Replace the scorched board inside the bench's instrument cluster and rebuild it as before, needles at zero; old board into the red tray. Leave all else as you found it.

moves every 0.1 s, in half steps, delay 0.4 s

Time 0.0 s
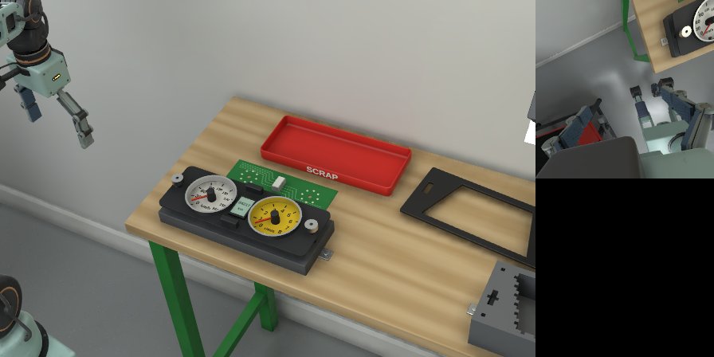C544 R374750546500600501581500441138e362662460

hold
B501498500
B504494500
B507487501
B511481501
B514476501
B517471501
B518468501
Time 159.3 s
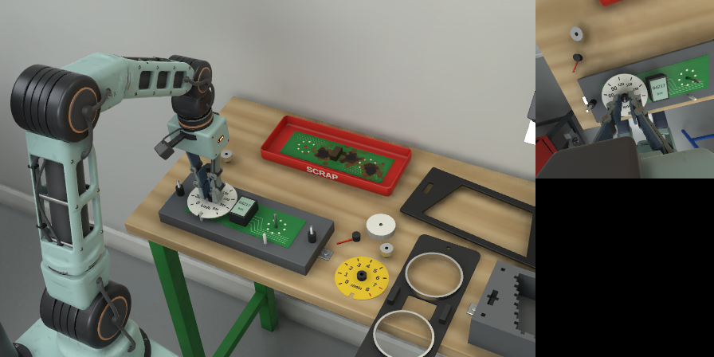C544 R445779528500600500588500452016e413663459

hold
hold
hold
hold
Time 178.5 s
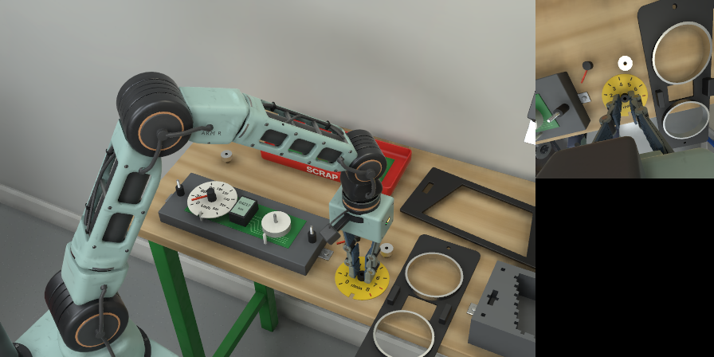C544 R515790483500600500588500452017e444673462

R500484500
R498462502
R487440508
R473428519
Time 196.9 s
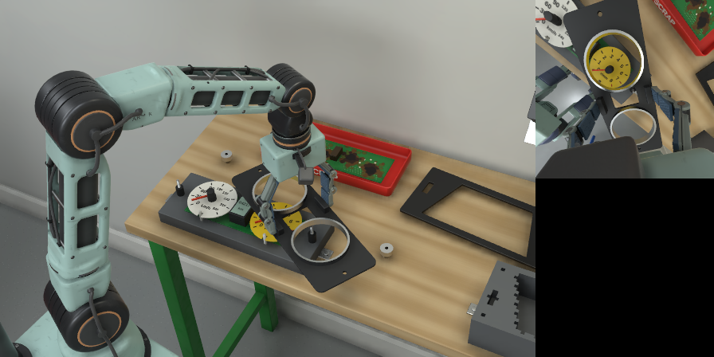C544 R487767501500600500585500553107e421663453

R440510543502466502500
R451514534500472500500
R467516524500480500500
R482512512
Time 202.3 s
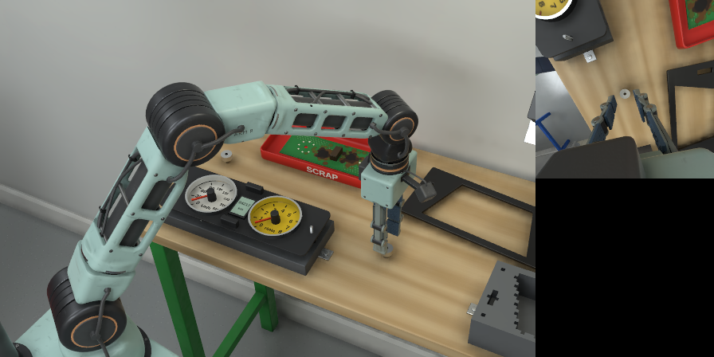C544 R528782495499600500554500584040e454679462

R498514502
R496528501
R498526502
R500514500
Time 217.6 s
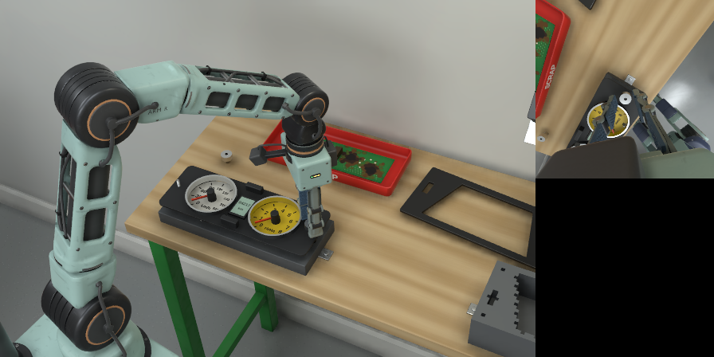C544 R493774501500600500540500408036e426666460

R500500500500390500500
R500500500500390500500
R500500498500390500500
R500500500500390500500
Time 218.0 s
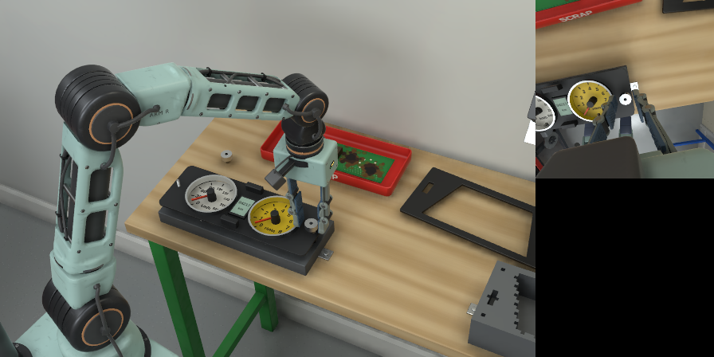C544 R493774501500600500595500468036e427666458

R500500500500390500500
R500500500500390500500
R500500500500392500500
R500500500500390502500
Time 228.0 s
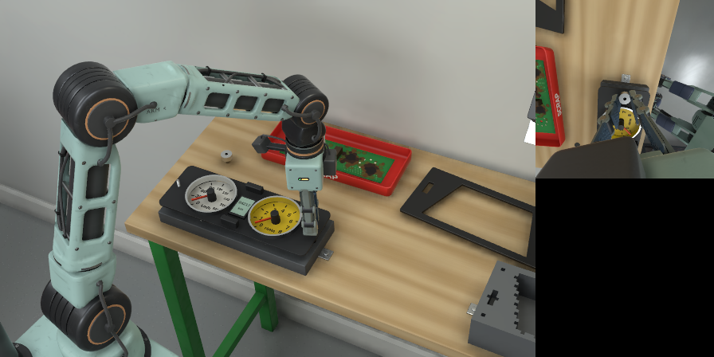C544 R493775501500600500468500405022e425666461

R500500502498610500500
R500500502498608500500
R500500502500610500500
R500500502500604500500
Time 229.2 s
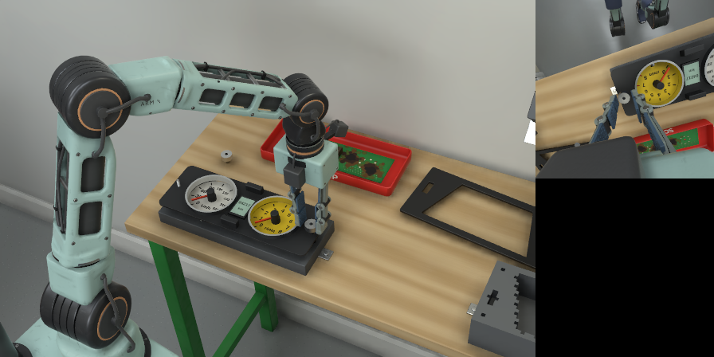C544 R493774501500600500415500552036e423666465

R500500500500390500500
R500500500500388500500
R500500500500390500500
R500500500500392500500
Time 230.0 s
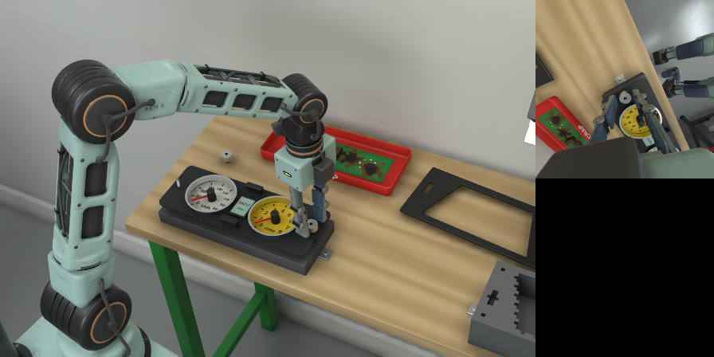C544 R493775501501600500440500420036e425666462

R500500500500390502500
R500500500500390502500
R500500500500390500500
R500500500500390500500
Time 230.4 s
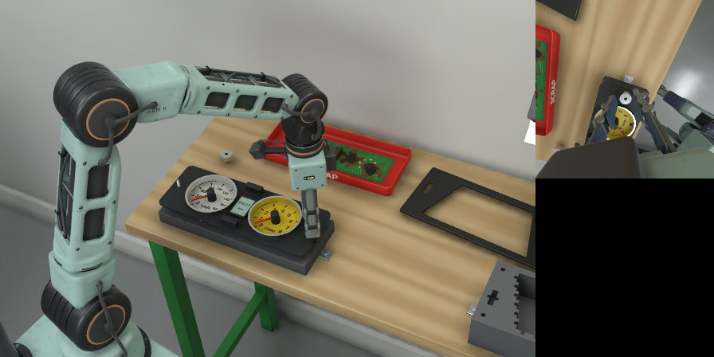C544 R493774501500600500520500402036e426666460

R500500500500390500500
R500500500500392500500
R500500498500390500500
R500500500500388502500
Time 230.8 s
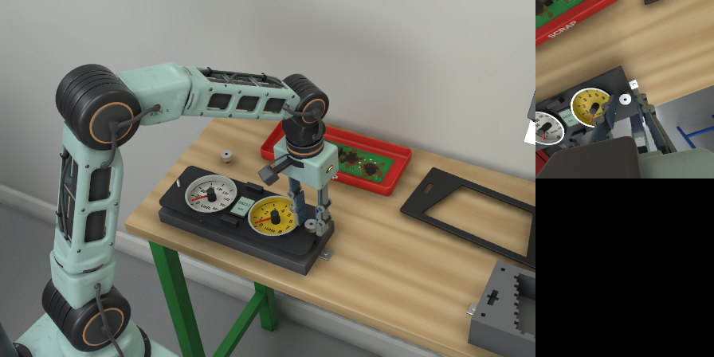C544 R493774501500600500586500449036e427666459

R500500500500390502500
R500500500500390500500
R500500500500390500500
R500500500500390500500
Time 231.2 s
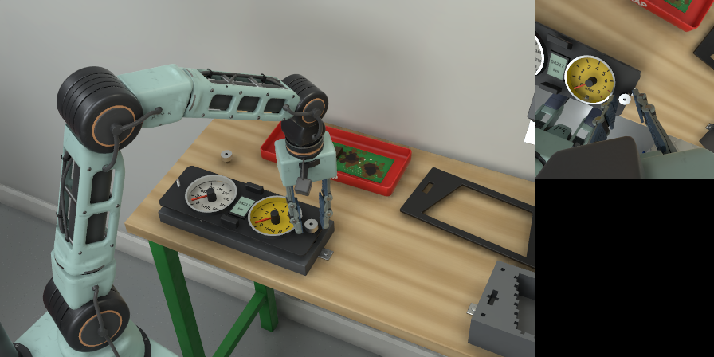C544 R493774501500600500596500530036e428666457

R500502500502390502500
R500500500502396502500
R500500500500432500500
R500500500500470500476
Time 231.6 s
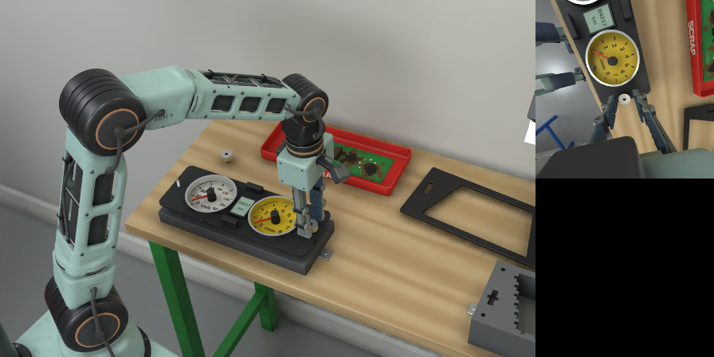C544 R493774501500600500542500591036e429666456

R500500500500490500500
R500500500500496500500
R500500500500498500500
hold
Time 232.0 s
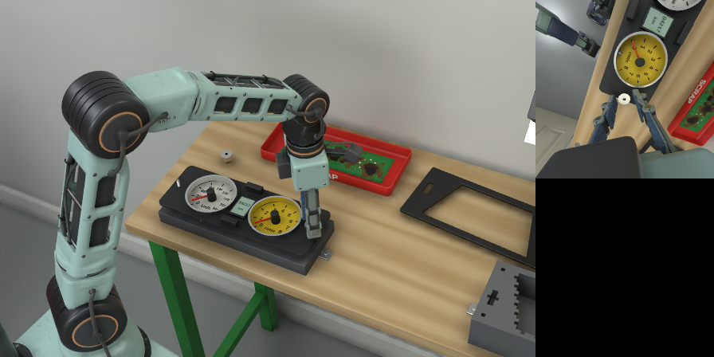C544 R493775501500600500481500598036e430666454

hold
hold
hold
R500500502500546498500
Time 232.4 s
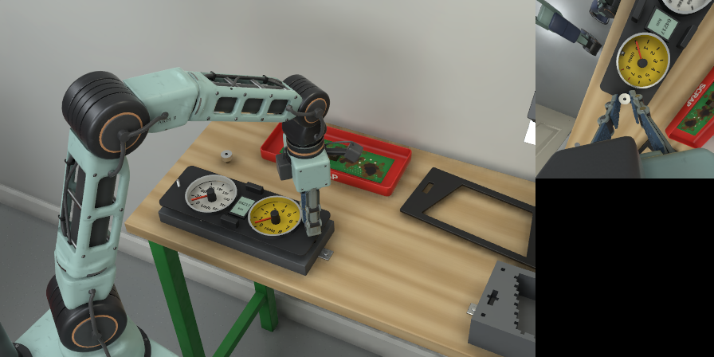C544 R493775501500600500478500597022e430666454

R500500502500592498500
R500500502500606500500
R500500502500608500500
R500500502500608498500
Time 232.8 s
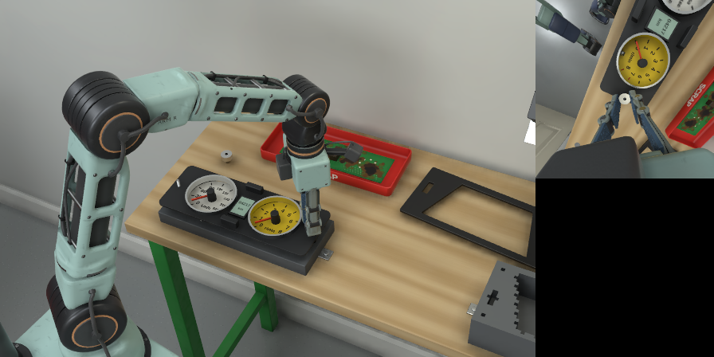C544 R493775501500600500482500598022e430666454

R500500502500610498500
R500500502500610500500
R500500502500610500500
R500500502500608500500
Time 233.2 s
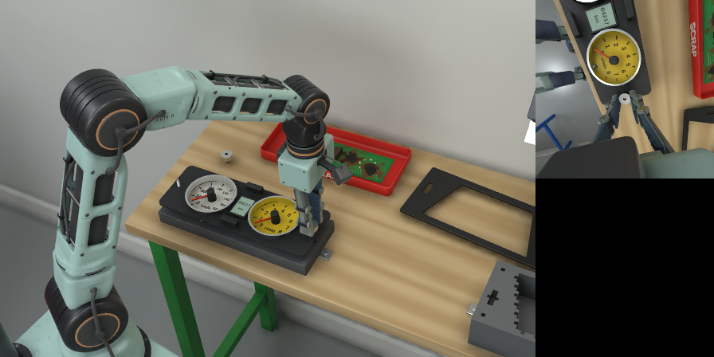C544 R493775501500600500557500582022e429666456

R500500502500608500500
R499500504498608498500
R499500504498610498500
R500500502500610500500
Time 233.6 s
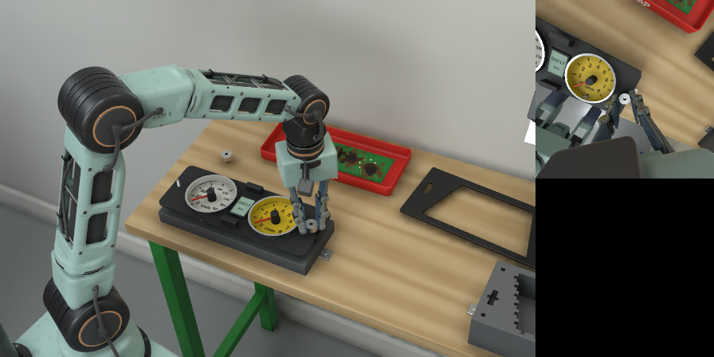C544 R493775501500600500599500513022e428666457

R500500502500608498500
R500500502500610498500
R500500502500608498500
R500500502500608500500
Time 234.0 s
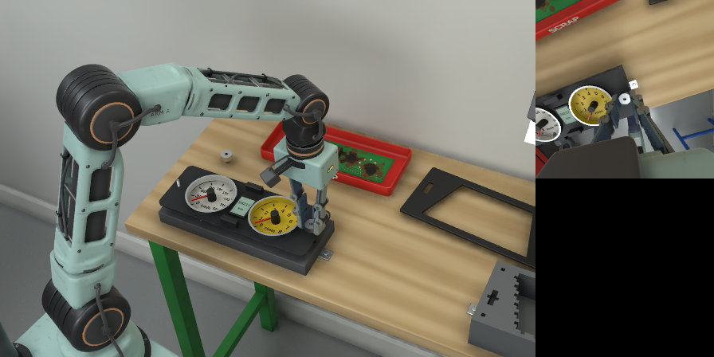C544 R493775501500600500570500429022e427666459

R500500502500606500500
R500500502500608500500
R500498502500608500500
R500498502498610500500
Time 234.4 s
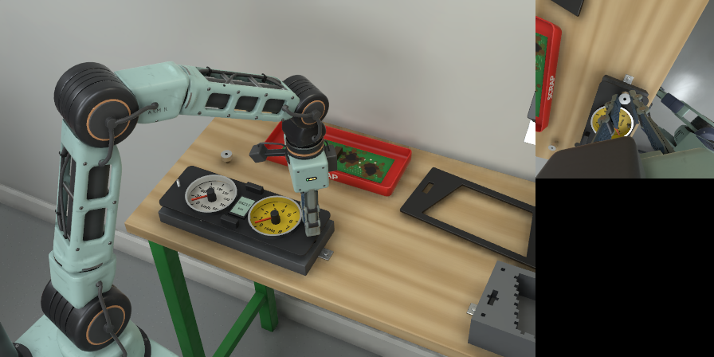C544 R493775501500600500506500400022e426666460

R500498502498602500500
R500498502500572498500
R500498502500536498500
R500498500500516500500
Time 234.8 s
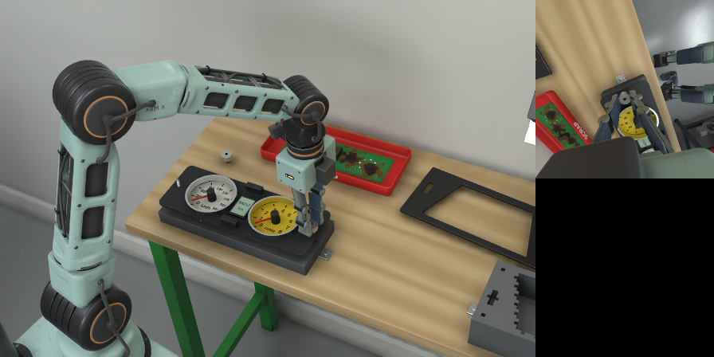C544 R493775501500600500432500426022e425666461

R500498500500510500500
hold
hold
hold
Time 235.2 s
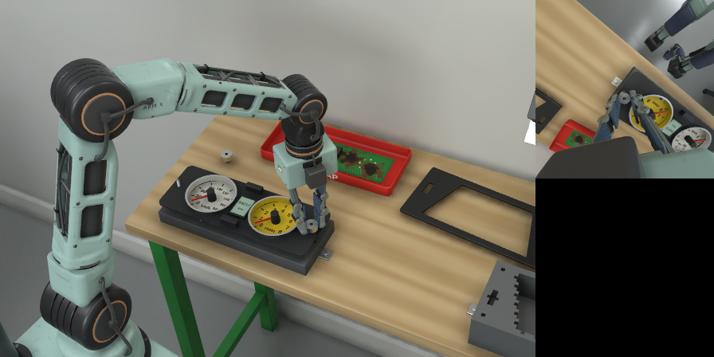C544 R493775501500600500408500461023e424666463

hold
hold
hold
hold
R500496500500504500513
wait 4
R500496498
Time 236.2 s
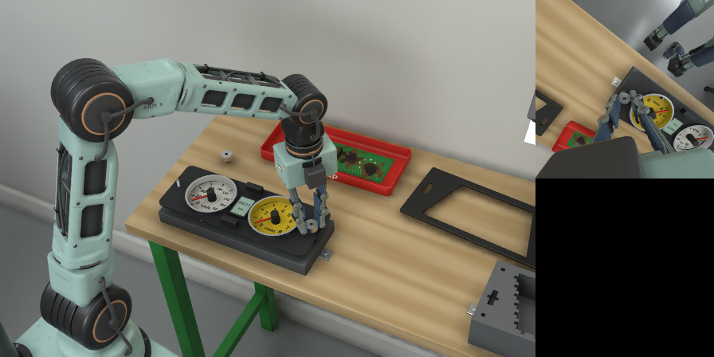C544 R493775501500600500407500463023e424666463

hold
hold
hold
hold
hold
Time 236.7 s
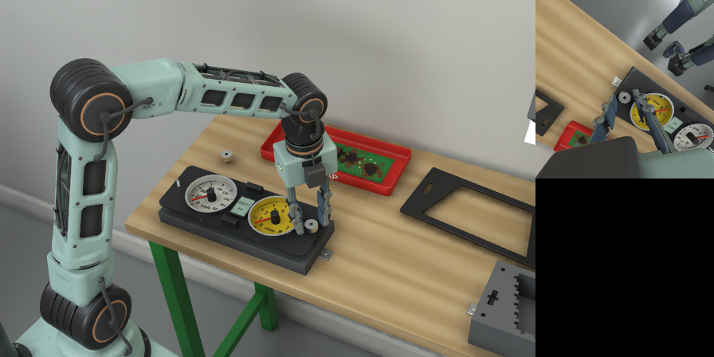C544 R493774501500600500407500464036e424666463

R500502502
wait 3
R500486500500498500500
R498472504500494500504
R488472517502482500500
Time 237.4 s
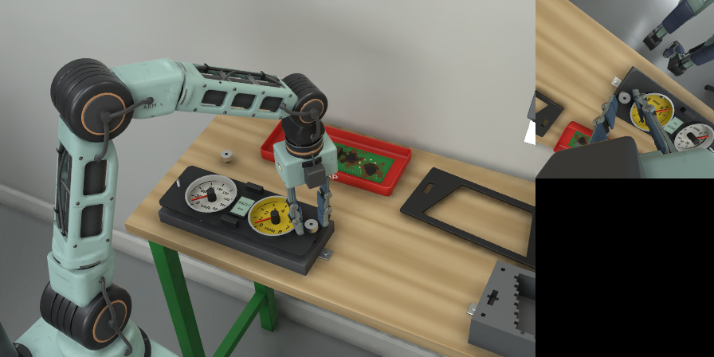C544 R493775501500600500407500464036e424666463

R476480533500472500500
R465486552500468500500
R457492567500464500500
R450496574500462500500
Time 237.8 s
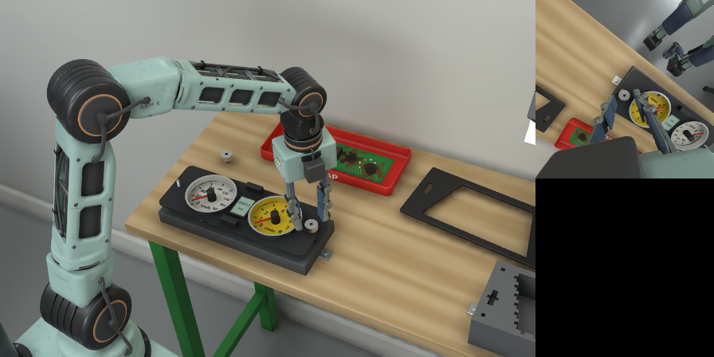C544 R493771502500600500408500461040e423666462

R448498578500462500500
R445502582500462502500
R445506584500462502500
R445508584502464500500
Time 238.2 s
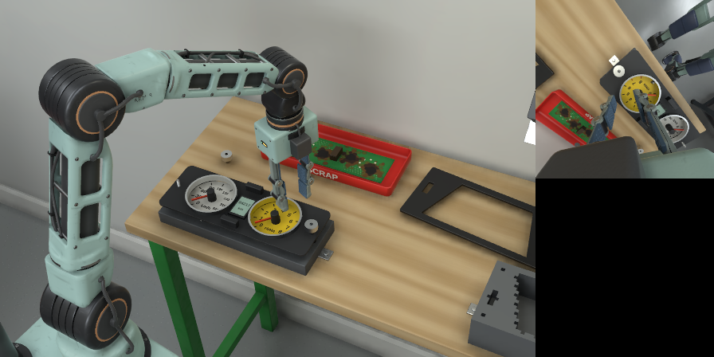C544 R485768514501600500421500438040e421665462

R443510583502464500500
R443512583500462500500
R445516582500462500500
R448520578502464500500
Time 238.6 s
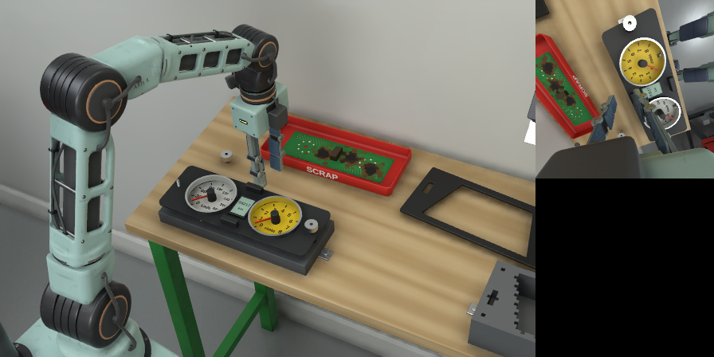C544 R471769535500600500445500416040e420667470

R450524576502464500500
R455532569502464500500
R460538561502464502500
R473538541500470500500
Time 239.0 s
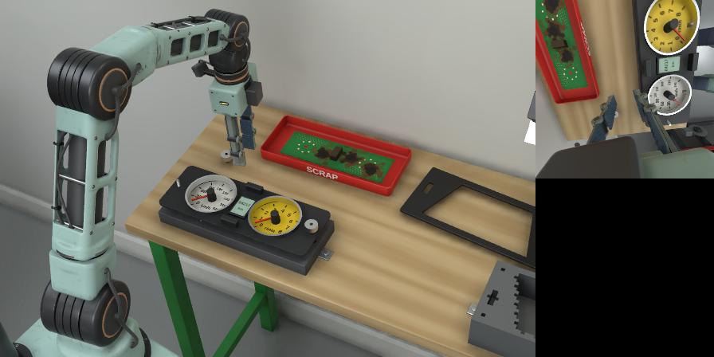C544 R460772551500600499468499405040e420670477

R485536522500472500500
R495520509502448500500
R500506502502426502500
R500502498502448500500
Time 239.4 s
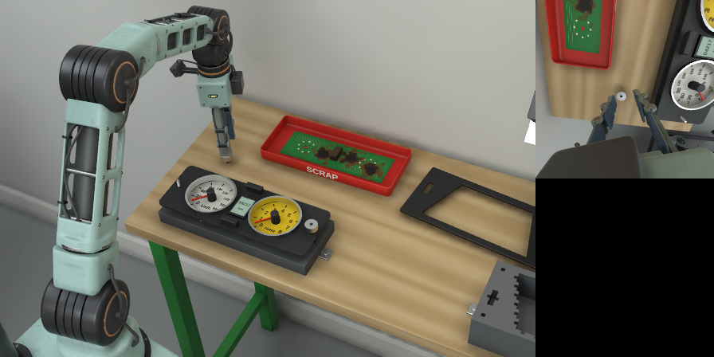C544 R450779565500600500494500400040e421676488

R500504500500482500500
hold
R500502500
hold
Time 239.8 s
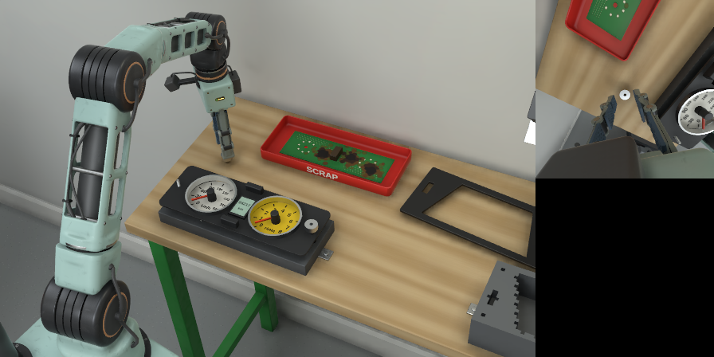C544 R449783567500600500534500406040e423678490

hold
hold
R500512500
R500524498
R500526498
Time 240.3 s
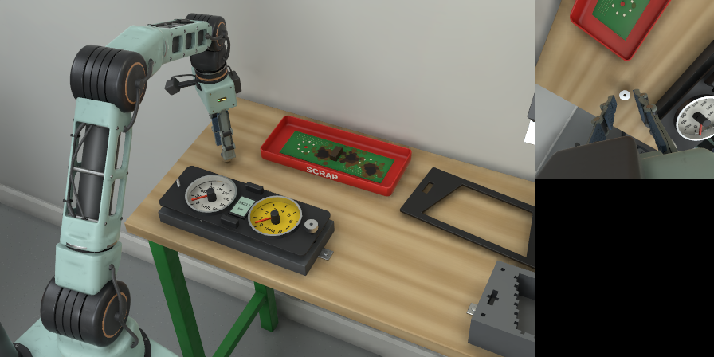C544 R449783567500600500537500407040e423678491

R500516500
hold
R500502500
R500500500500500500472
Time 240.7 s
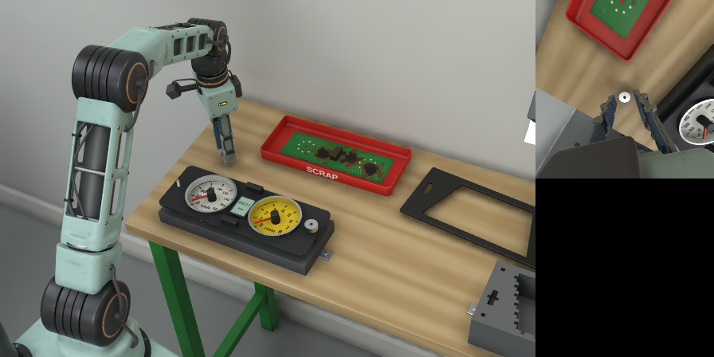C544 R449787566500600500537500407040e423679491

hold
R500500500
hold
hold
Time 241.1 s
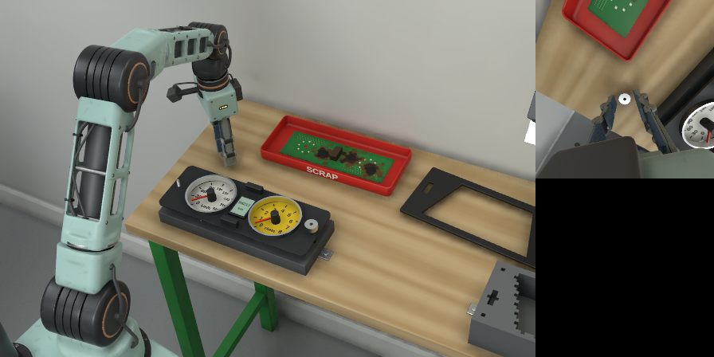C544 R449788567500600500537500407040e424680492

hold
hold
hold
R498484498500496500500
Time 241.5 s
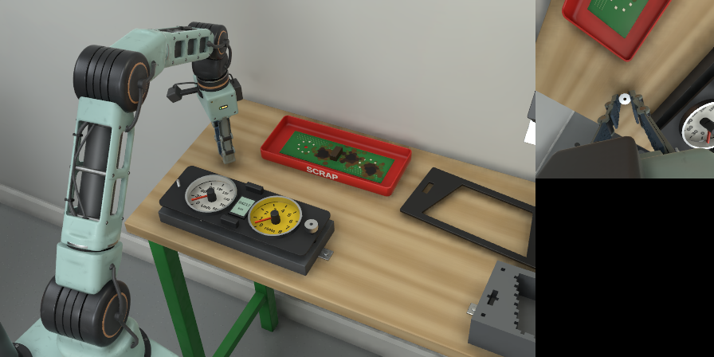C544 R449788567500600500537500407022e424680492

R497464496500492500500
R488440482502484500500
R478428469500476500500
R469428456500470500500
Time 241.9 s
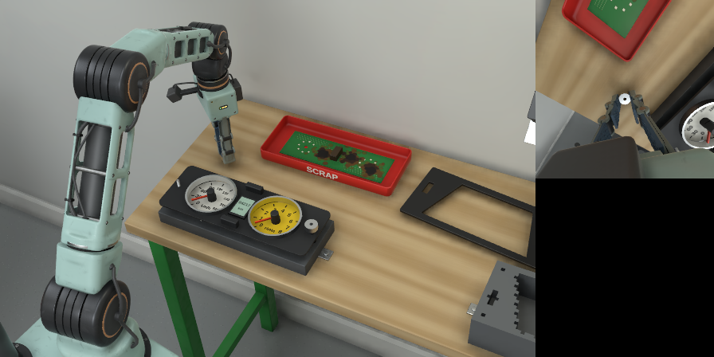C544 R449788566500600500537500407022e424680492

R462438449498468502500
R459450444498468502500
R459458442498466500500
R459466442498466500500
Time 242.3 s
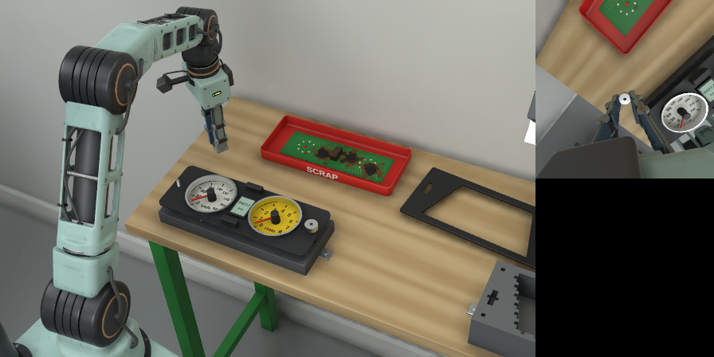C544 R445773560500600501553501415022e420672481

R461474445498468502500
R462486449498468502500
R466494453498468502500
R476502469500474502500
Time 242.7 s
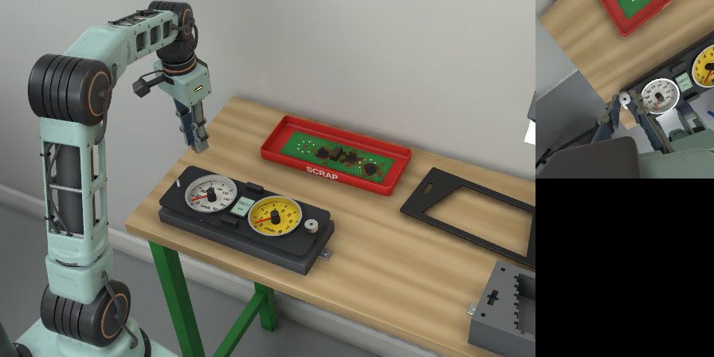C544 R436763548501600501573500432022e414665467

R488510484500476500500
R497508494498448500500
R498502498498414500500
R500500500500398502500
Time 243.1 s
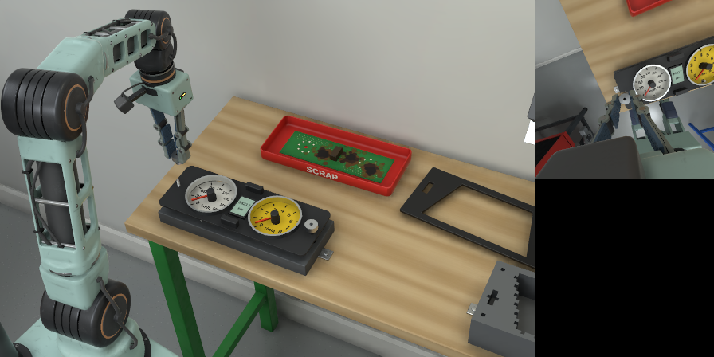C544 R428761538500600501587500450022e410663457

R500500502500396502500
R502500502500396500500
R502500500500396500500
R500500498500396500500
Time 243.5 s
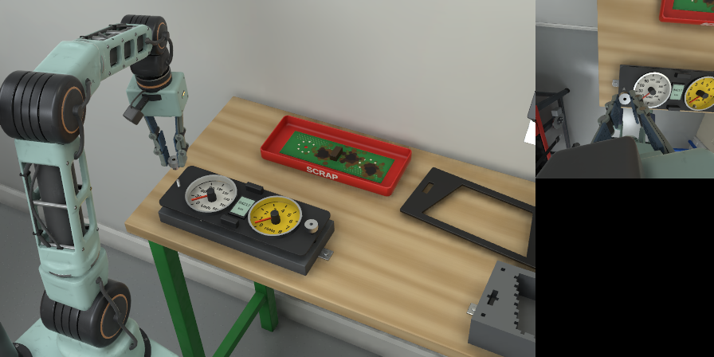C544 R428762537500600500600500494022e409663457

R500500500500394500500
R500500500500396500500
R500500500500404502500
R500502500500440502500
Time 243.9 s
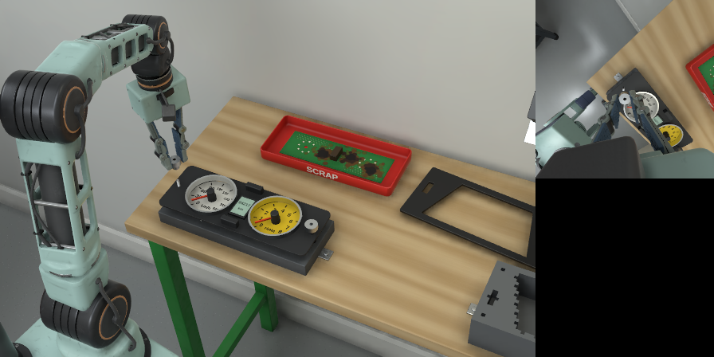C544 R428762537500600500574500567022e410663457

R500504500500478500500
R500504500
hold
hold
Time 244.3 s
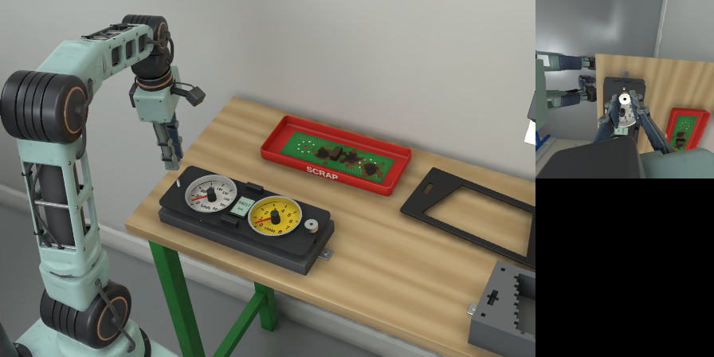C544 R428762537500600500511500599022e410663457

R498516502
R496532501
R496534501
R498524500
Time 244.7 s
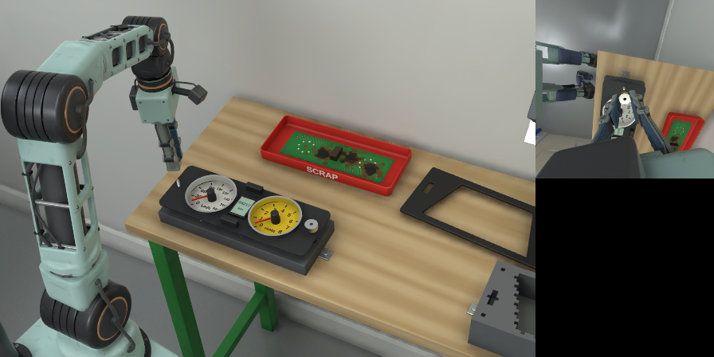C544 R428763537500600500506500600022e410663457

R500518500
R500514500
R500514500
R500516500
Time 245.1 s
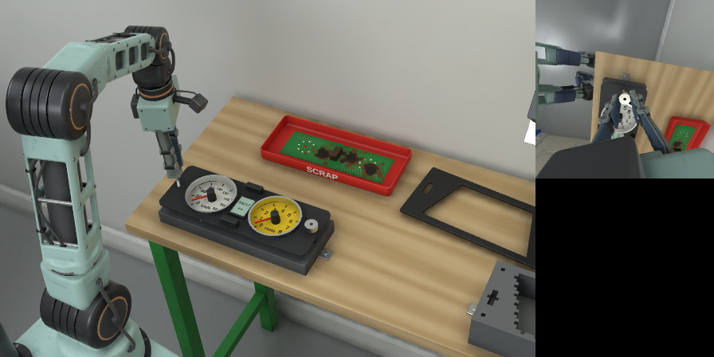C544 R427769537500600499507501600022e411663459

R500522500
R500526500
hold
hold
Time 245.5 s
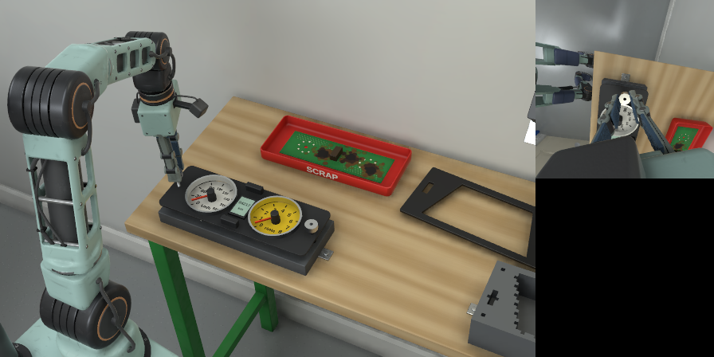C544 R427771537500600500507500600022e412663460

R500512500
R500498500
R500480500
R500462500
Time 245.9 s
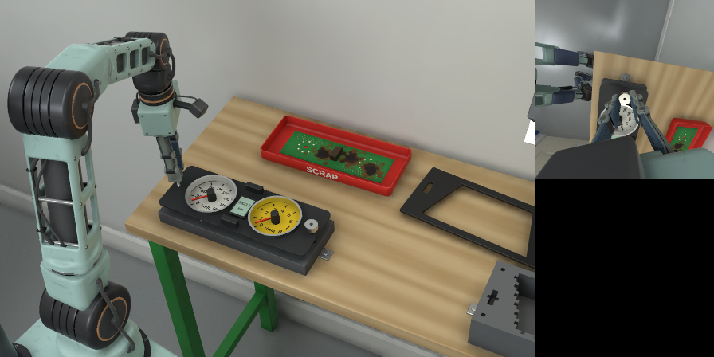C544 R427771537500600500507500600022e412663460

R500460500
R500468500
hold
R500500500
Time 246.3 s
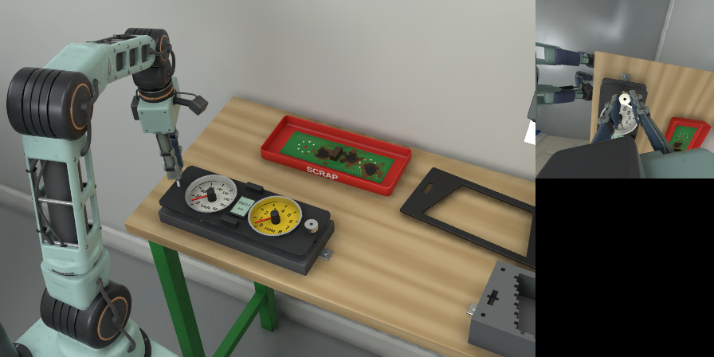C544 R427768538500600500507500600022e411663459

R500504500
hold
hold
R500518498
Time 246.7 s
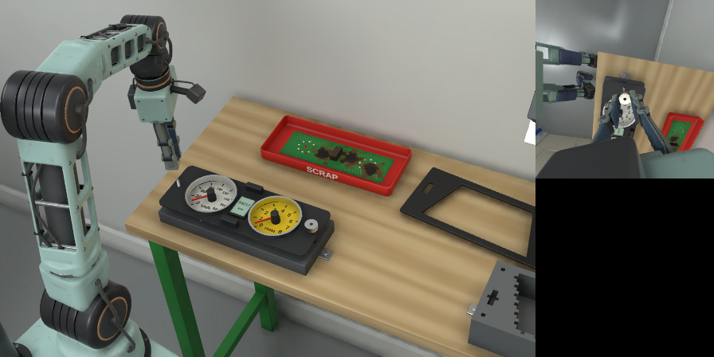C544 R427763537500600500507500600022e410663457

R498532498
R498534498
R500526500
R500518500
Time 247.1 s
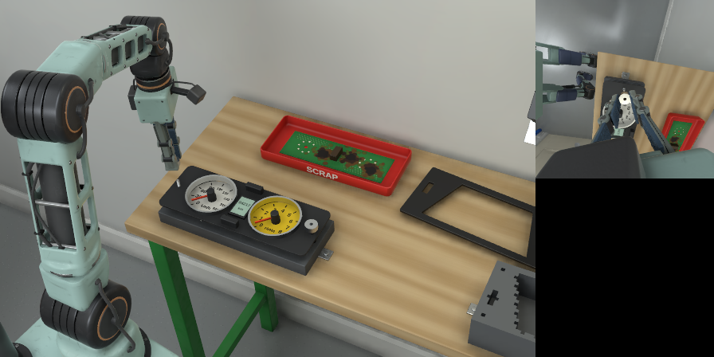C544 R427764537500600500507500600022e411663457

R500512500
R500514500
R500516500
R500514500
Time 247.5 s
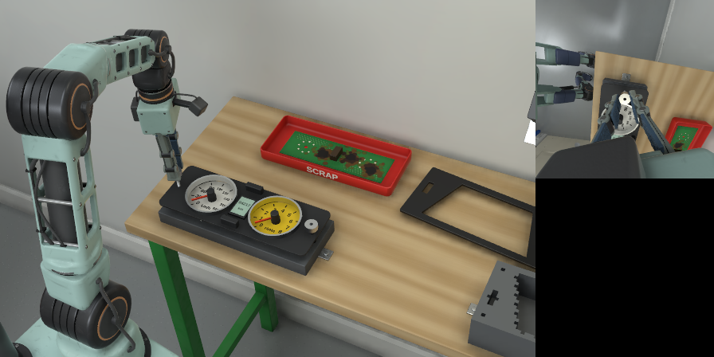C544 R427770537500600499507501600022e411663459

R500510500
hold
hold
R500502502502544500500
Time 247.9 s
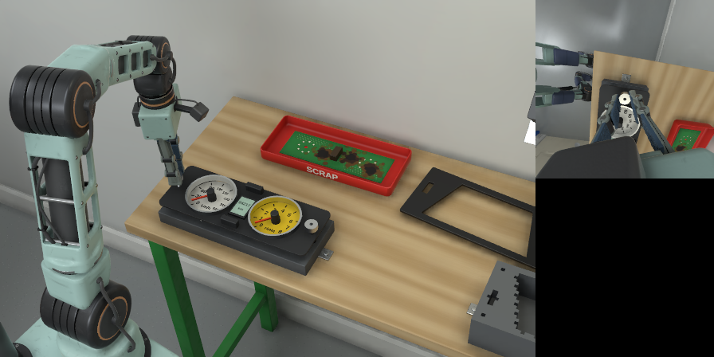C544 R427773537500600500507500600022e412664461

R500502502500588500500
R500502502500604500500
R500502502502604498500
R500502502500606498500
